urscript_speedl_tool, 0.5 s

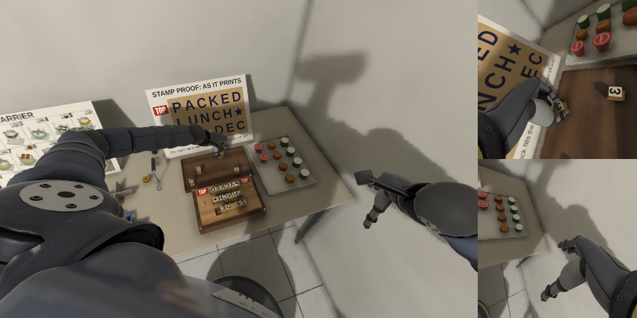R 328 448 208, 0 100 0, 49 0 87, 96, tips 15 -12 123, 21 106 124, 4 106 125, -13 107 122, -28 104 102. L -81 677 560, 0 100 0, -57 0 -82, 7, tips 15 -31 124, 15 -62 126, 7 -43 74, -10 -40 66, -21 -39 59. Base. Head 29 52. Camera 709, 0 79 61, 100 0 0

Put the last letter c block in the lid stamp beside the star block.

speedl(in_tool([0.000, 0.000, 0.000, 0.00, 0.00, 0.00]), a=5) # right
rq_move(0) # right
set_thumb([0.000, 0.000, 0.000]) # right
set_index([0.000, 0.000, 0.000]) # right
set_middle([0.000, 0.000, 0.000]) # right
set_ring([0.000, 0.000, 0.000]) # right
set_little([0.000, 0.000, 0.000]) # right
speedl(in_tool([0.033, 0.044, -0.145, 0.03, 0.00, 0.43]), a=5) # left
rq_move(255) # left
set_thumb([0.001, -0.018, -0.005]) # left
set_index([0.001, 0.016, -0.006]) # left
set_middle([0.000, 0.000, -0.006]) # left
set_ring([0.000, 0.000, -0.006]) # left
set_little([0.000, 0.000, -0.006]) # left
set_base([0.000, 0.000, 0.000])
set_head([0.00, 0.00])
